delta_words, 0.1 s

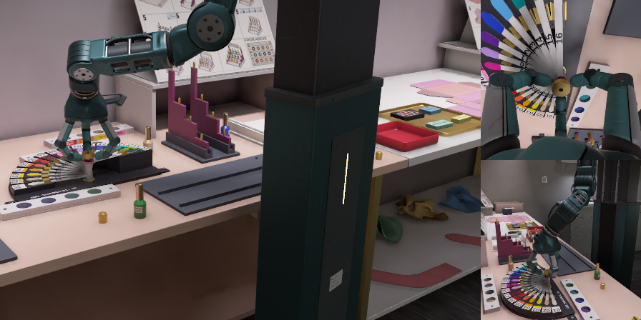R -316 504 1402, 1 100 0, 25 0 -97, 35, tips 0 -26 136, 22 13 136, -23 13 137. Base. Camera 564, 1 33 94, 100 -4 0

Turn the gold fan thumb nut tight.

R right 0 ccw 27t500500499i500500500m500500500
